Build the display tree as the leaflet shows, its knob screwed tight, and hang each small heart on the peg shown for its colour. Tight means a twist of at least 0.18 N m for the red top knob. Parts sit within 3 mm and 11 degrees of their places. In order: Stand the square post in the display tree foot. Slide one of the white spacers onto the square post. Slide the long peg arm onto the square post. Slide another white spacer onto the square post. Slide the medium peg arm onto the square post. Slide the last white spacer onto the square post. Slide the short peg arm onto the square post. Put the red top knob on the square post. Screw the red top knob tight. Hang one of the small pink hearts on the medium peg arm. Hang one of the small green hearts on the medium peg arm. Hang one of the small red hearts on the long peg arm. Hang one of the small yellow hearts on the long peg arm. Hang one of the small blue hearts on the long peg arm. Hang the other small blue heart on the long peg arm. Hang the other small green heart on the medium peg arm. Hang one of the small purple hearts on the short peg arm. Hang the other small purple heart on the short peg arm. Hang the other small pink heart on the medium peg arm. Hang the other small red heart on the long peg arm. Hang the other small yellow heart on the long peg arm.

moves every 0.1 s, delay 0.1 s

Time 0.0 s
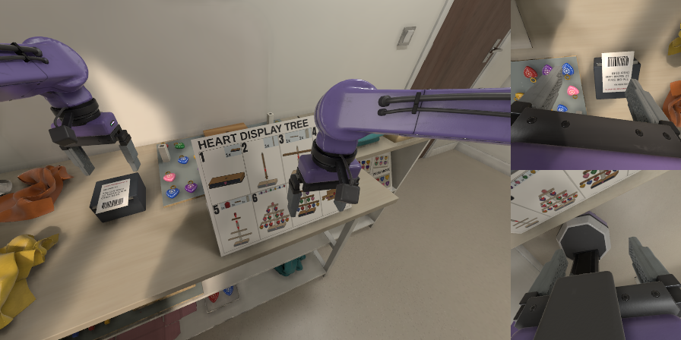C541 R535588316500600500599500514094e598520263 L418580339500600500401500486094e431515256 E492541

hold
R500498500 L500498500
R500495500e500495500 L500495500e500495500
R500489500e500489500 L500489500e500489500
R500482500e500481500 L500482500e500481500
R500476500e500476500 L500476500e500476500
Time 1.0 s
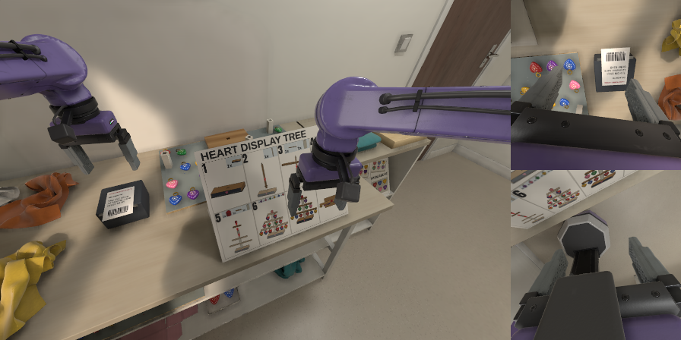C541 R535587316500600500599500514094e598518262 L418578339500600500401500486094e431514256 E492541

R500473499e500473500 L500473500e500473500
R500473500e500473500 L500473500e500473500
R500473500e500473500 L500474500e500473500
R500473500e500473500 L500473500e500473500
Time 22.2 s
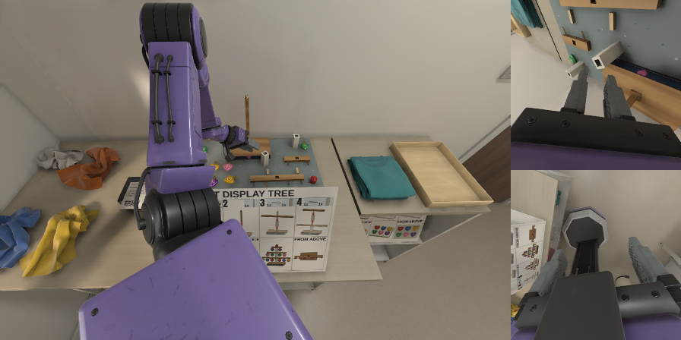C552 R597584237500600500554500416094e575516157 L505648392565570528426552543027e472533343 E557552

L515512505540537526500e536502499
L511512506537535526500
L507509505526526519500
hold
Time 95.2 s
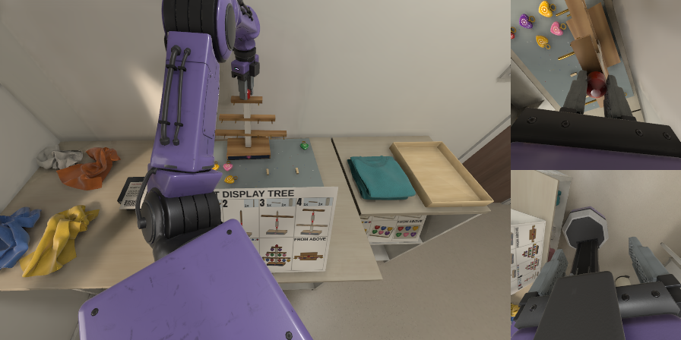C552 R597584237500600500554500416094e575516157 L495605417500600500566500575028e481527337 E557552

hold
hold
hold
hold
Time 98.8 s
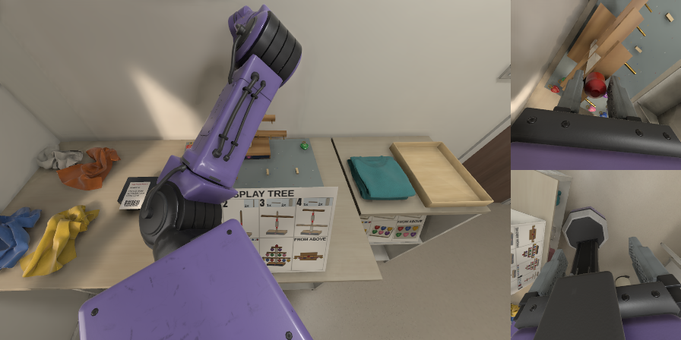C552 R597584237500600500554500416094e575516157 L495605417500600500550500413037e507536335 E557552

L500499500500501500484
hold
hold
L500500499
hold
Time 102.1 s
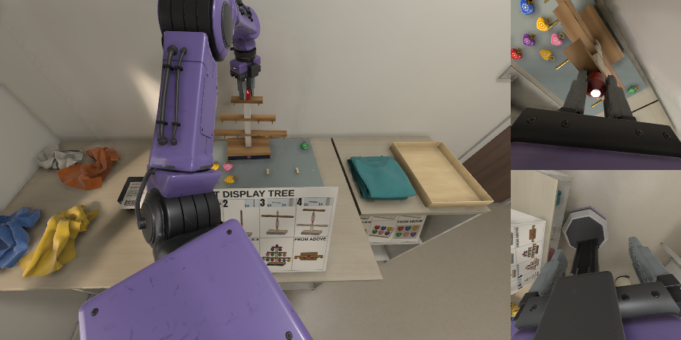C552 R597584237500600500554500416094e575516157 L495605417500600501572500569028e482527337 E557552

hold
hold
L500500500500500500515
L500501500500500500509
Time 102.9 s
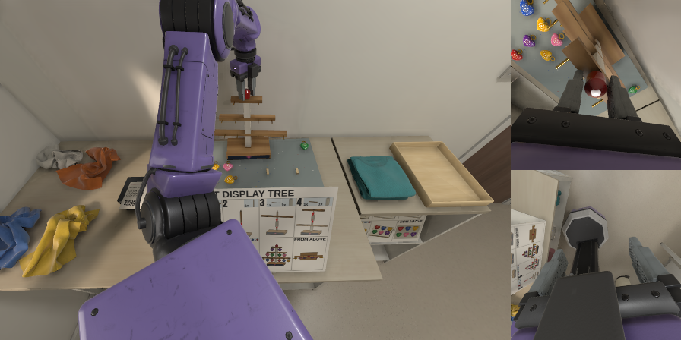C552 R597584237500600500554500416094e575516157 L495605417500600501572500570037e482527337 E557552

L500500500500449500500
L500500500500435499500
L501500500500431499500
L500500500500430500500
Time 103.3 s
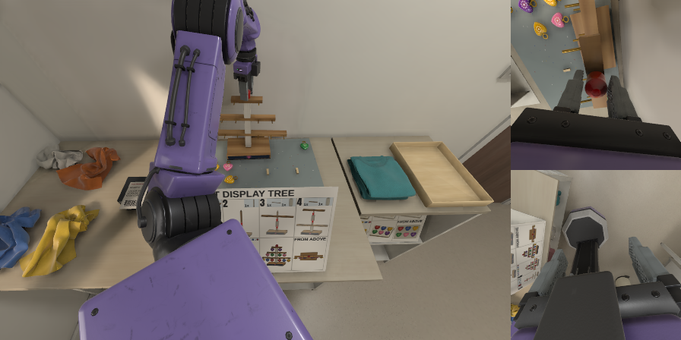C552 R597584237500600500554500416094e575516157 L495605417500600501515499599037e487527336 E557552

L500500500500430500500e522504498
L499500500500430500500
L500499500500430500500
L500500500500430500500
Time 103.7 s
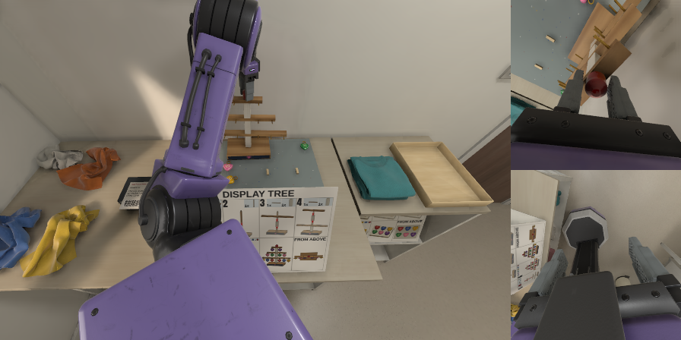C552 R597584237500600500554500416094e575516157 L495605417500600500439499579037e494529336 E557552

L500500500500430500500e517507498
L500500500500430500500
L500500500501430499500
L500500500500430499500
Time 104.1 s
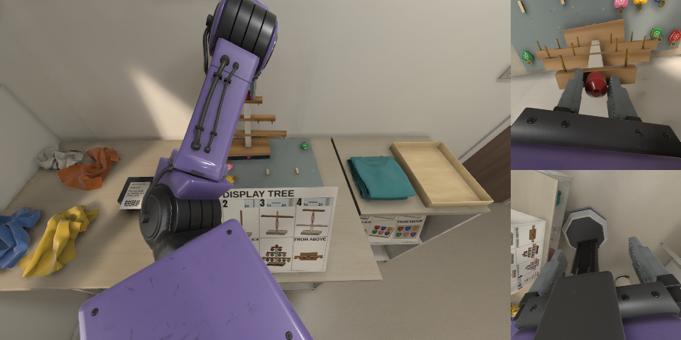C552 R597584237500600500554500416094e575516157 L495605417500600500400500510037e499531335 E557552

L500500499500430499500e513507499
L499500499500430500500
L500500500500430500500
L500500500500430500500
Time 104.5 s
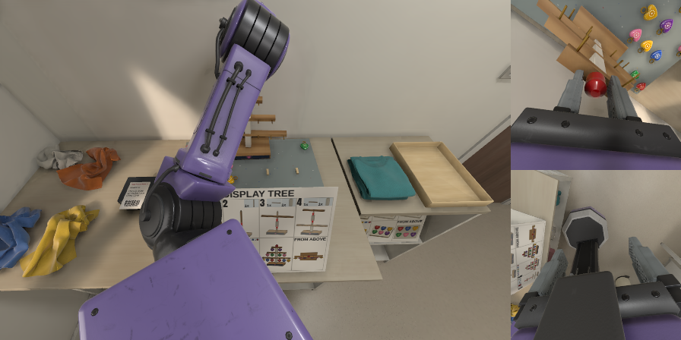C552 R597584237500600500554500416094e575516157 L495605417500600500424500435037e503533335 E557552

L500500500500430500500e509507500
L500500500500430500500
L500499500500430500500
L500500500501430500500e508506499
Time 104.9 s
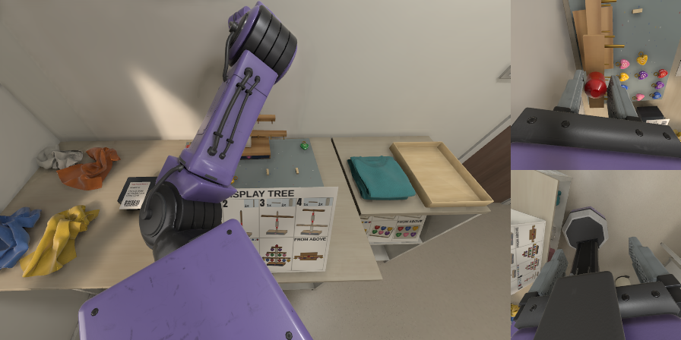C552 R597584237500600500554500416094e575516157 L495605417500600500496500400037e506535335 E557552

L500499500501439500500
L500500500501459500500
hold
hold
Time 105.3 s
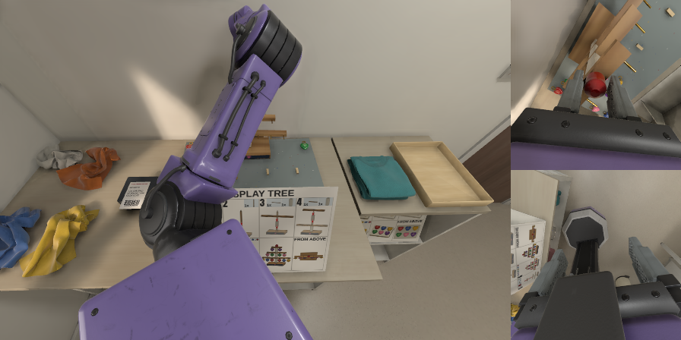C552 R597584237500600500554500416094e575516157 L495605417499600501549501413037e507536335 E557552

hold
hold
L500500499500500500484
hold
hold
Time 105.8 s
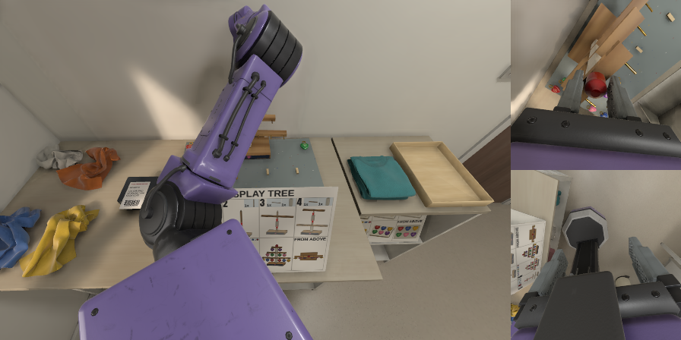C552 R597584237500600500554500416094e575516157 L495605417499600501550501413028e507536335 E557552

hold
L500500500499509500500
L500500500499530500500e498499501
L500500500499551500504
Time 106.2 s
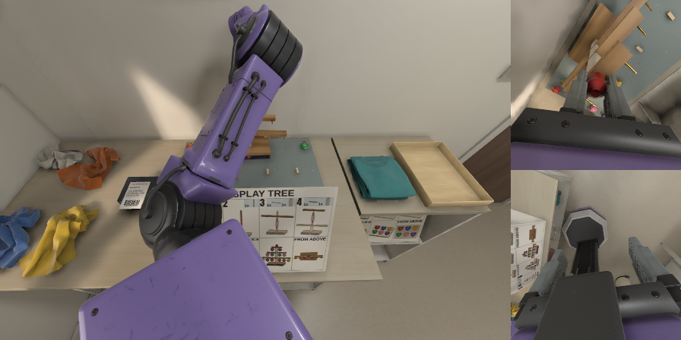C552 R597584237500600500554500416094e575516157 L495605417499600501541501409028e507536335 E557552

L500500500500564500500
L500500499500568500500e493494500
L500500499499570500500
L500500500499570500500
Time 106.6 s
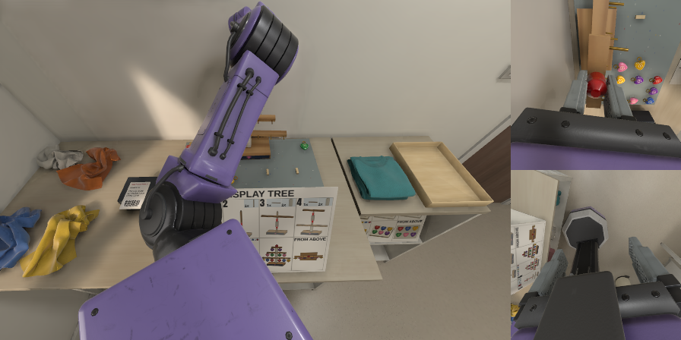C552 R597584237500600500554500416094e575516157 L495605417500600501467501406028e505534335 E557552

L500500500499571500500e491495501
L500500500500570500500
L500500499500570501500
L500500499500570501500
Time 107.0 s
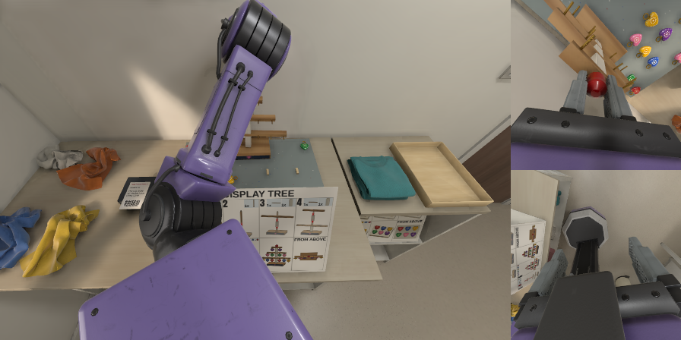C552 R597584237500600500554500416094e575516157 L495605417500600501409500459028e502532335 E557552

L500500500500570501500e488494501
L499500500499570500500
L499500500499570500500
L500500500500570500500e487495501
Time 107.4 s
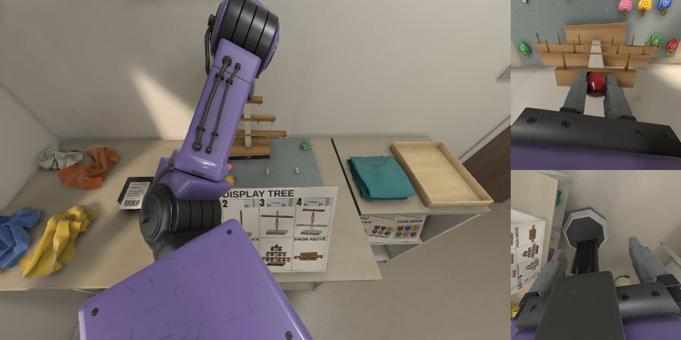C552 R597584237500600500554500416094e575516157 L495605417500600500408500538028e497530335 E557552

L500500500500570500500
L500500500500570500500
L500500500500571500500
L500500500500571500500
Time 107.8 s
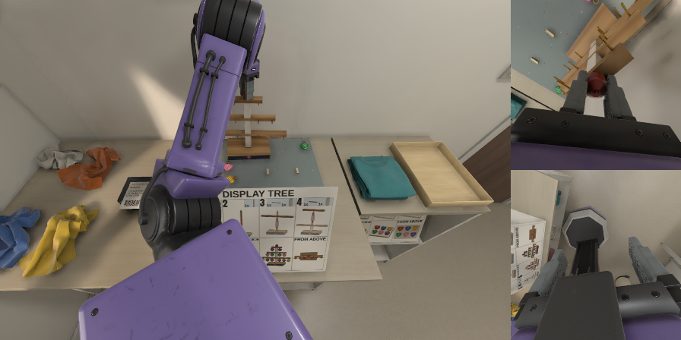C552 R597584237500600500554500416094e575516157 L495605417500600500464500593028e492528336 E557552

L500500500500570500500e482496502
L500500500500570500500
L501500500500570500500
L501500500500562500500
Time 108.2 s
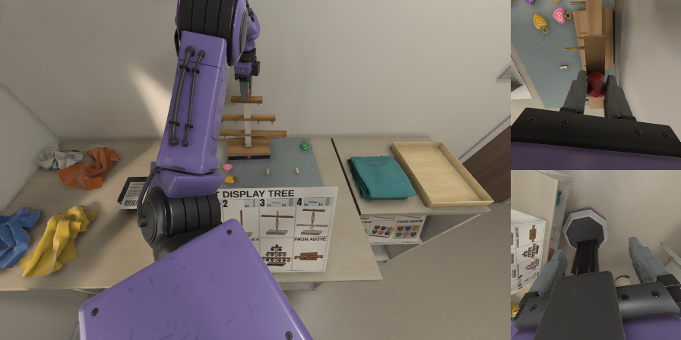C552 R597584237500600500554500416094e575516157 L495605417500600500544500590028e485527337 E557552

L500500500500541500500
hold
hold
hold
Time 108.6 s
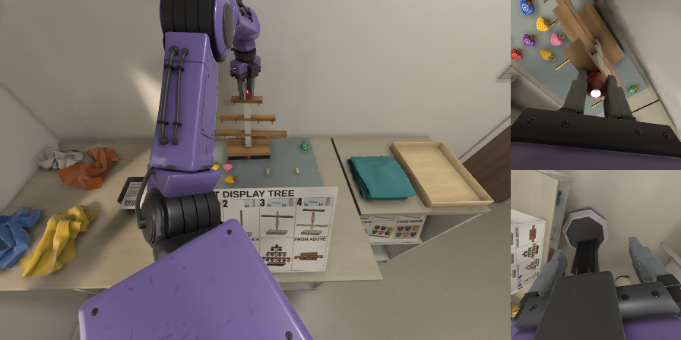C552 R597584237500600500554500416094e575516157 L495605417500600500572500569028e482527337 E557552

hold
L500500500500500500515
L500500500500500500509
hold
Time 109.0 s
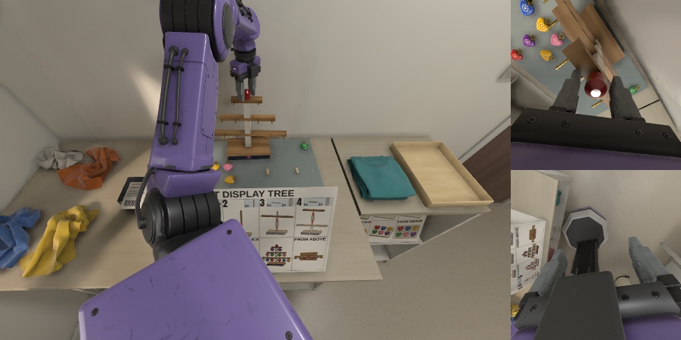C552 R597584237500600500554500416094e575516157 L495605417500600500573500569037e482527337 E557552

hold
L500499499500492500500
L500499499500471500500
L500500499500449500500
L500500500500435500500e523502497
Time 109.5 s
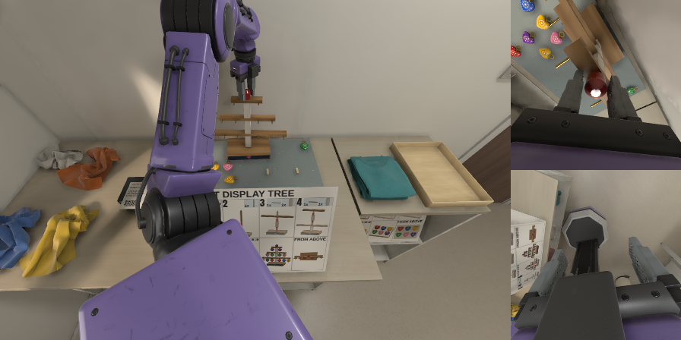C552 R597584237500600500554500416094e575516157 L495605417500600500560500580037e484527337 E557552

L501500500500431500500
L501500500500430500500
L500500500500430500500
L500500500500430500500
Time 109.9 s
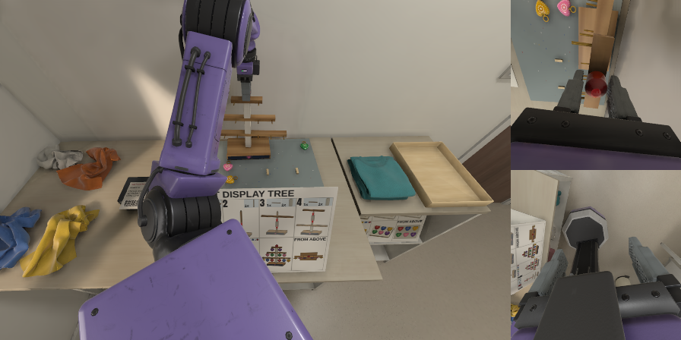C552 R597584237500600500554500416094e575516157 L495605417500600500485500599037e491528336 E557552

L499500500500430500500e519506498
L500500500501430500500
L500500500500430500500
L501500500500430500500
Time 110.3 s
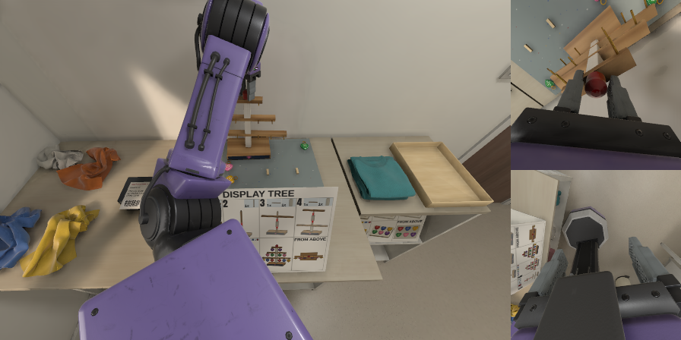C552 R597584237500600500554500416094e575516157 L495605417500600500418499557037e497530335 E557552

L500500500500430499500e513507499
L499500500501430499500
L499500499500430500500
L500500499500430500500
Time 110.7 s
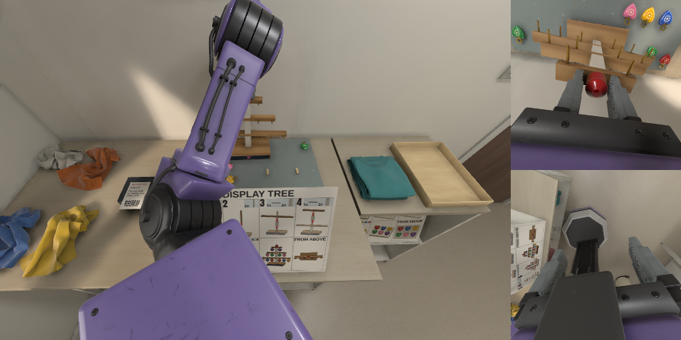C552 R597584237500600500554500416094e575516157 L495605417500600501402500480037e501532335 E557552

L500499500500430500500e511508500
L501500500500430499500
L500500500500430499500
L500500500500430500500
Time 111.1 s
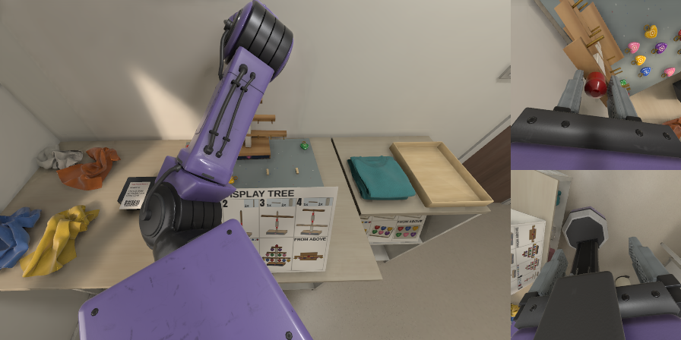C552 R597584237500600500554500416094e575516157 L495605417500600500448500415037e504534335 E557552

L500500500500430500500e510507500
L500500500500430500500
L500499500501439500500
L500500500500459500500
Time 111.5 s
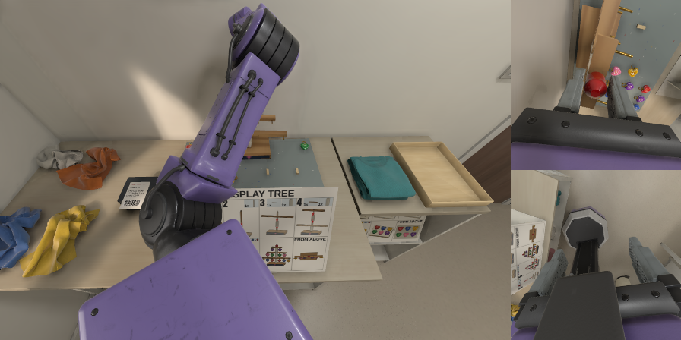C552 R597584237500600500554500416094e575516157 L495605417500600500525500403037e507536335 E557552

hold
hold
hold
hold
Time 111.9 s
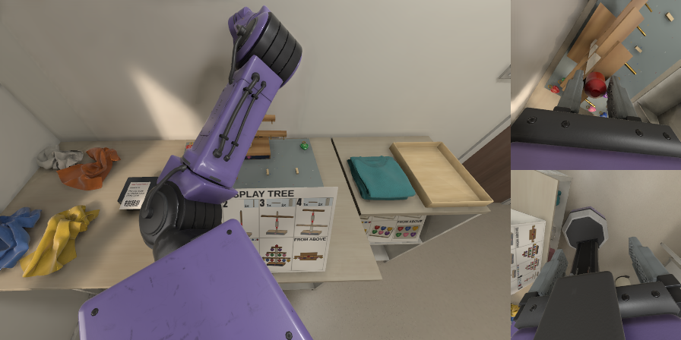C552 R597584237500600500554500416094e575516157 L495605417500600500550500413037e507537335 E557552

L500500500500500500484
hold
hold
hold
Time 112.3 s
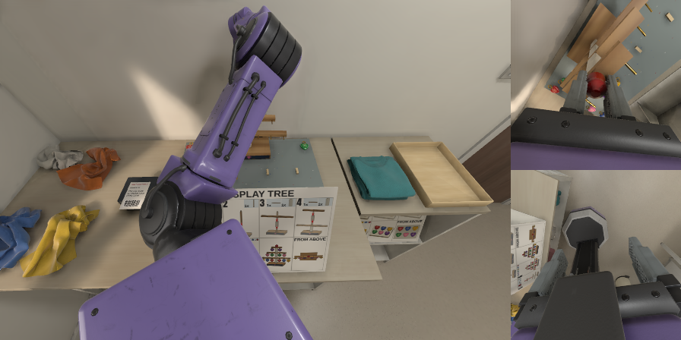C552 R597584237500600500554500416094e575516157 L495605417500600500550500413028e507537335 E557552

L500500500500502500500
L500500500500519500500
L500500500500541500504e499499498
L500500499500559500500
L500500500500567500500
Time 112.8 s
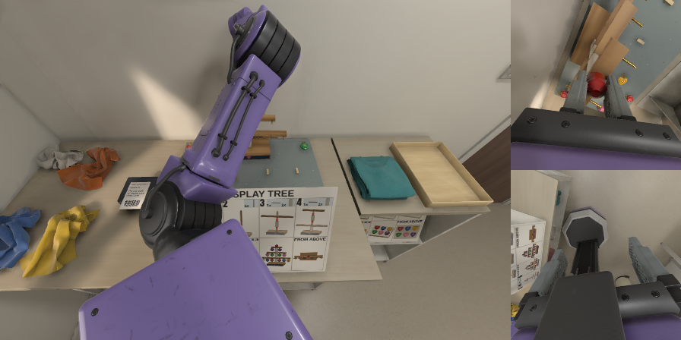C552 R597584237500600500554500416094e575516157 L495605417500600500516500401028e507536335 E557552

L500500500500569500500
L500500500500570500500e493494500
L500500500500570500500
L500500500500570500500
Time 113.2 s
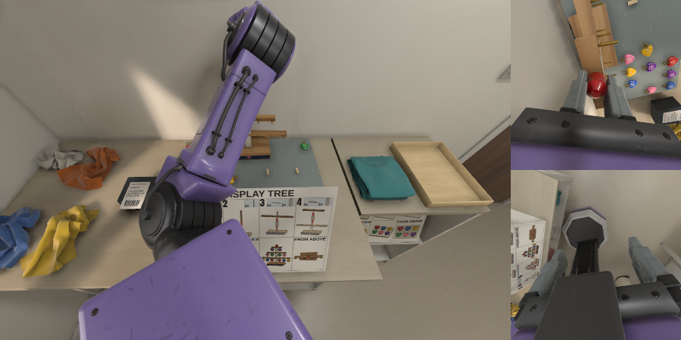C552 R597584237500600500554500416094e575516157 L495605417500600500440500420028e504534335 E557552

L500500500500570500500
L500500500500570500500e490494500
L500500500500571500500
L500500500500571500500
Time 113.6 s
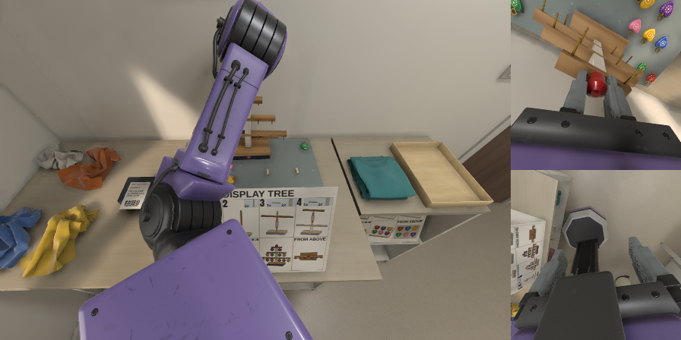C552 R597584237500600500554500416094e575516157 L495605417500600500401500489028e501532335 E557552

L500500500500570500500
L500500500500570500500e488495501
L500500500500570500500
L500500500500570500500
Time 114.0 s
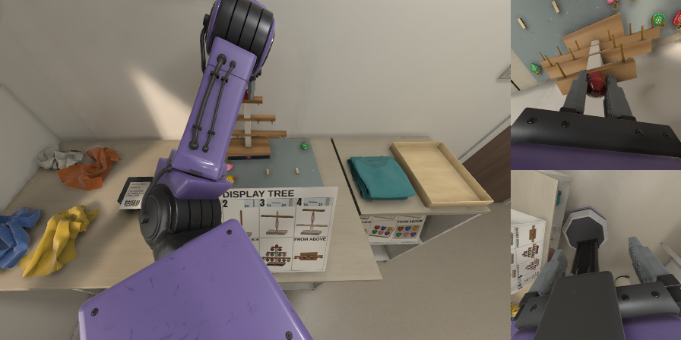C552 R597584237500600500554500416094e575516157 L495605417500600500423500564028e496530336 E557552

L500500500500570501500
L500500500500570501500
L500500500500570500500
L500500500500570500500e482496502
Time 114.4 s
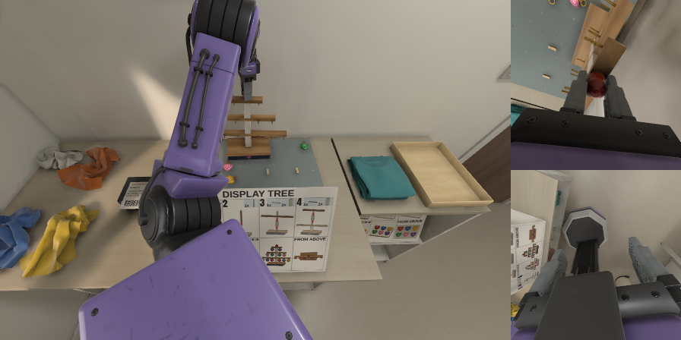C552 R597584237500600500554500416094e575516157 L495605417500600500494500600028e490528336 E557552

L500500500500570500500
L500500499500569500500
L501500499500552500500
L500500499500530500500
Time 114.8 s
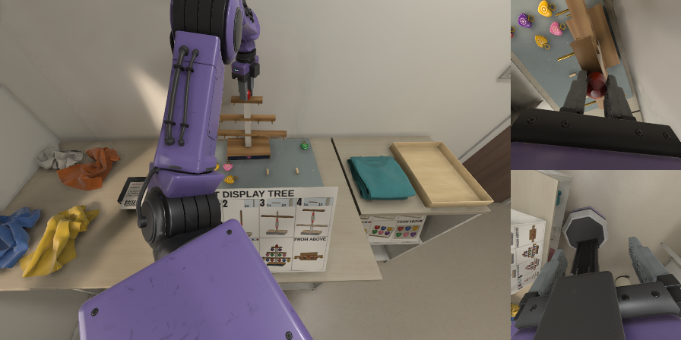C552 R597584237500600500554500416094e575516157 L495605417500600501566500576028e483527337 E557552

L500500500
hold
hold
L500500500500500500515
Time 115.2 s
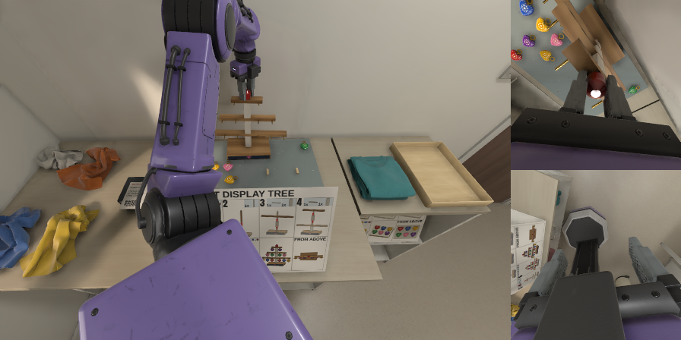C552 R597584237500600500554500416094e575516157 L495605417500600501573500569028e482527337 E557552

L500500500500500500509
L500500500500499500500
L500500500500482500500
L500500500500460500500
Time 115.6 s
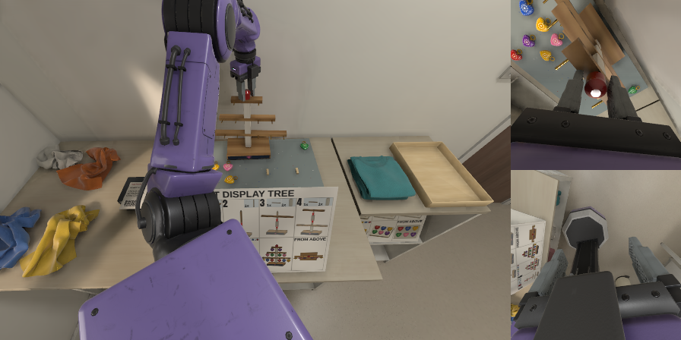C552 R597584237500600500554500416094e575516157 L495606417500600500570500571037e483527337 E557552

L500499500500440500500
L501499499500432500500e523503497
L500499499500430500500
L500500500500430500500
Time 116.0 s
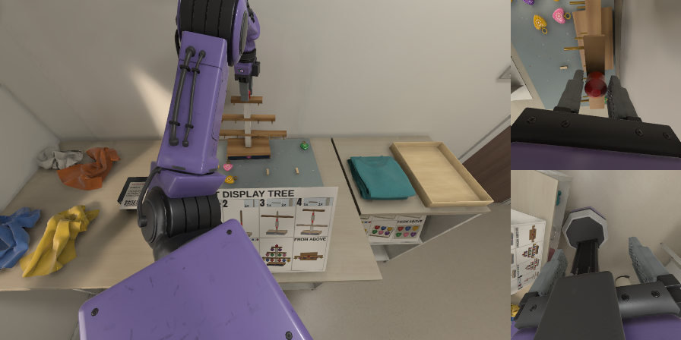C552 R597584237500600500554500416094e575516157 L495605417500600500505500600037e489528336 E557552

L500500500500430499500
L500500500500430500500e519506498
L500500500500430500500
L500500500500430500500
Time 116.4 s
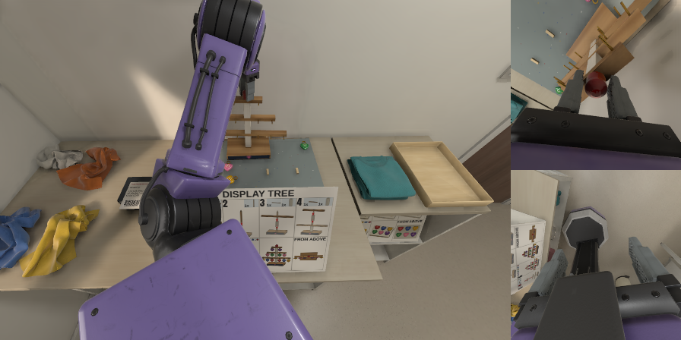C552 R597584237500600500554500416094e575516157 L495605417500600500431500572037e496529336 E557552

L500500500500430500500
L500500500501430500500e515507499
L499500500500430500500
L500500500500430499500
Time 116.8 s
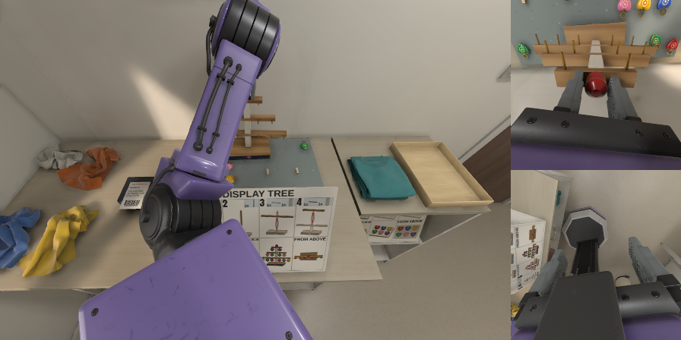C552 R597584237500600500554500416094e575516157 L495605417499600500400499500037e500532335 E557552

L500500500500430499500e512507499
L500500500501430500500
L500500499500430500500
L500500499500430500500
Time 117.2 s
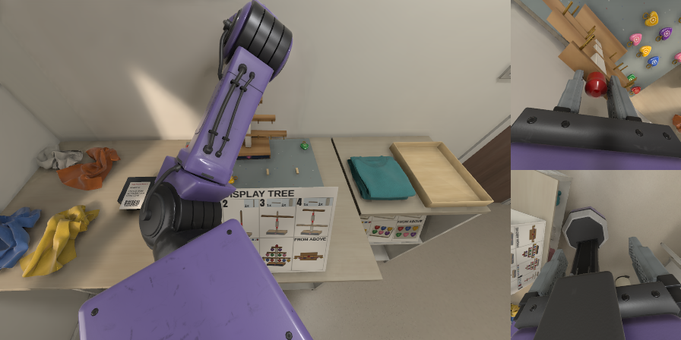C552 R597584237500600500554500416094e575516157 L495606417500600500431500427037e504534335 E557552

L500500500500430499500e508506500
L500499500500430500500
L500500500500430500500
L500500500500432500500
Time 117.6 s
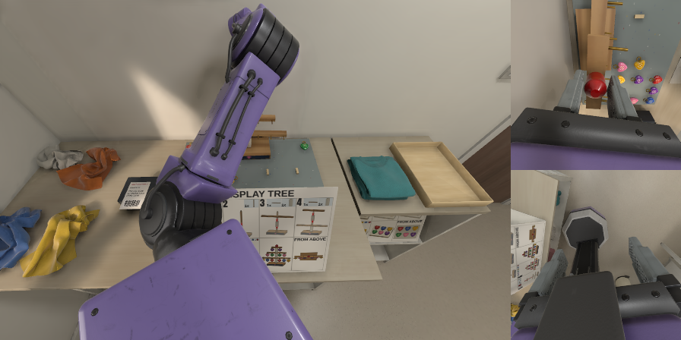C552 R597584237500600500554500416094e575516157 L495606417500600500506500400037e507536335 E557552

L500500500501448500500e506505499
hold
L500499500500489500500
hold
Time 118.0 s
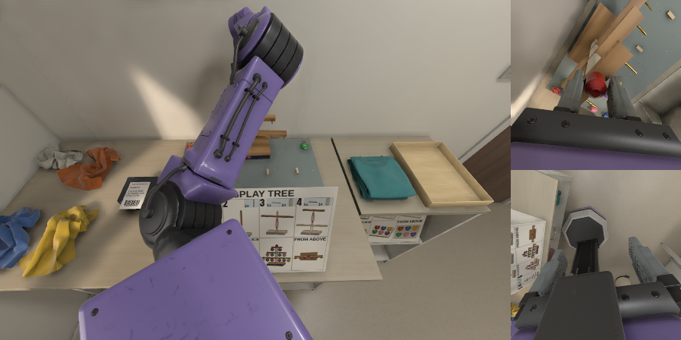C552 R597584237500600500554500416094e575516157 L495605417500600501549501413037e508537335 E557552

hold
hold
L500500500500500500484
hold
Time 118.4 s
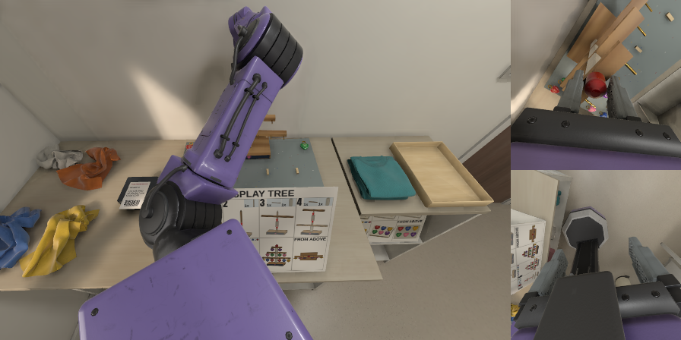C552 R597584237500600500554500416094e575516157 L495605417500600500550500413028e508537335 E557552

hold
hold
L500500500500509500500
L500500500500529500504
L500500500500551500500e497496499
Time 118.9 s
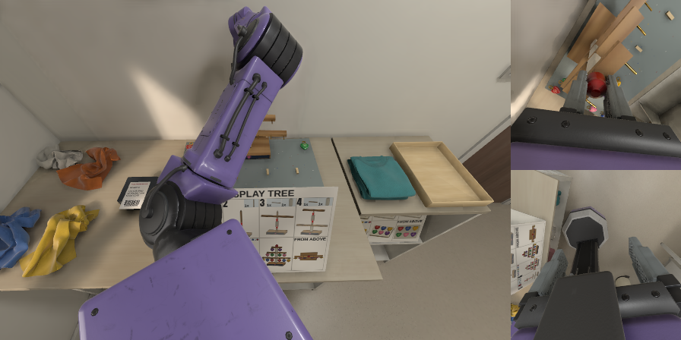C552 R597584237500600500554500416094e575516157 L495605417500600500541500409028e507537335 E557552

L500500500500564500500
L499500500500569500500
L500500500500570500500e493494499
L500500500500570500500
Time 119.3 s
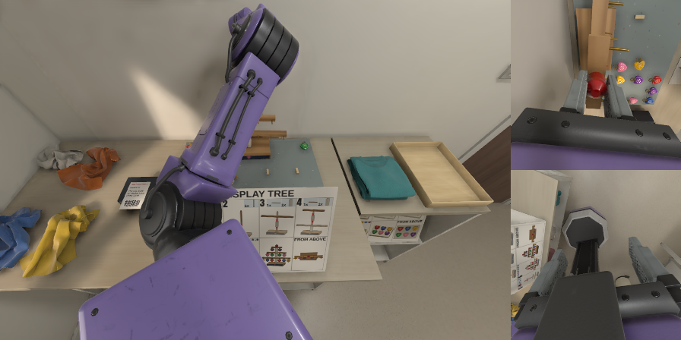C552 R597584237500600500554500416094e575516157 L495606417500600500467500406028e505535335 E557552

L500500500500570500500
L500500500500570500500e492494500
L500500500500570500500
L500500500500570500500
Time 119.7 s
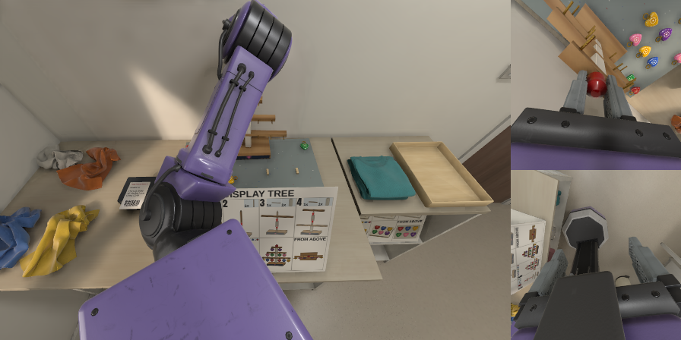C552 R597584237500600500554500416094e575516157 L495606417500600501409500459028e503533335 E557552

L500500500500570500500
L500500500500571500500e488494501
L500500500500571500500
L500500499500570500500
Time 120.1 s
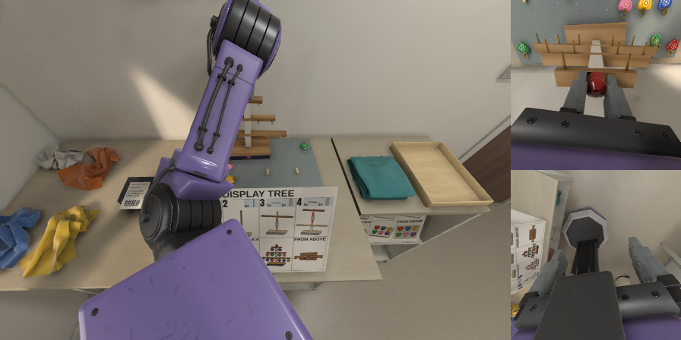C552 R597584237500600500554500416094e575516157 L495606417500600501408500539028e498531335 E557552

L500500499500570501500
L500500500500570501500e485495501
L500500500500570501500
L500500500500570500500
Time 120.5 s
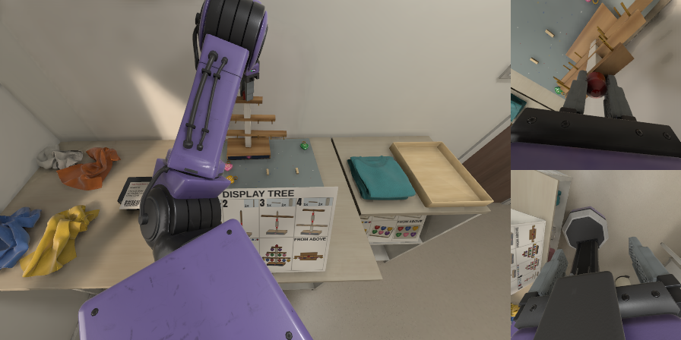C552 R597584237500600500554500416094e575516157 L495605417500600501464499593028e493529336 E557552

L500500500500570500500
L500500500500570500500e481496503
L500500500500570500500
L500500500500562500500
